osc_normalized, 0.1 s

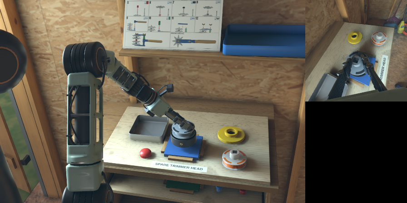R 619 49 153, 50 -41 -77, -64 -77 0, 34. Camera -363 -487 940, 71 48 -52, 52 -85 -8

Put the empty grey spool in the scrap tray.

[0.004, 0.022, 0.085, 0.001, -0.001, 0.014, 0.66]
